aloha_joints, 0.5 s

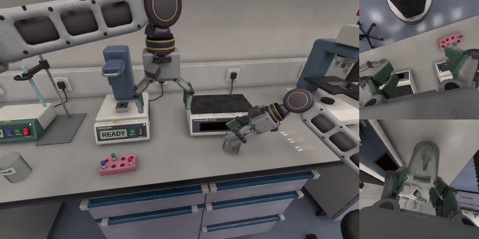R joints 22 59 -10 110 96 -78 -40, 564 -282 93, 28 65 -70, -92 40 0, 67. L joints 116 19 -90 88 114 -98 72, 507 -27 267, 0 0 -100, 0 100 0, 112. Torso joints 255. Camera 113 -15 507, 80 -11 -59, -14 -99 0
[2.023, 0.325, -1.579, 1.544, 1.996, -1.714, 1.249, 1.00, 0.382, 1.022, -0.170, 1.915, 1.668, -1.354, -0.703, 0.59, 0.255]

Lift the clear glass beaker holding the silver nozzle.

[2.023, 0.326, -1.578, 1.544, 1.996, -1.714, 1.249, 1.00, 0.370, 1.021, -0.169, 1.914, 1.665, -1.346, -0.710, 0.45, 0.255]
